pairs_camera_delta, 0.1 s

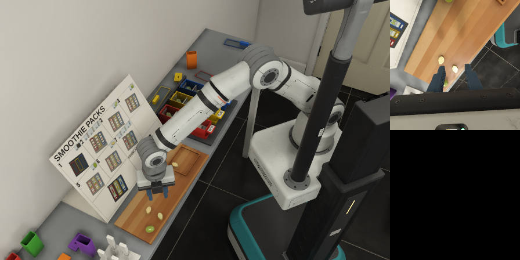R -119 208 1226, 0 66 75, 98 -15 12, 37. Base. Camera 2003, 0 -66 -75

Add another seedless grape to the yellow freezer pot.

position x=-16 y=+46 z=-25 rotation rx=+0.0 ry=-2.6 rz=-3.0 | base forward=+0 left=+0 turn_left=+0.0
